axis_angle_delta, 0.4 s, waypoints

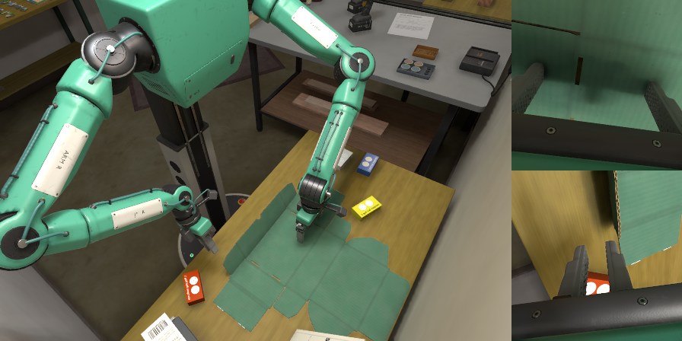R 311 -303 953, 41 0 -91, 91 1 41, 20. L 490 -28 875, 0 0 -100, 2 -100 0, 110. Base. Camera 758 -548 1843, -45 48 -76, 79 61 -8

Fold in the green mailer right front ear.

right position: 1.8 -0.5 -3.0; rotation: -0.02 -1.00 0.00 4.1
left position: -0.1 0.1 -0.9; rotation: -0.74 0.28 -0.61 0.5; gripper: 11.0
base: 0.0 0.0 0.0
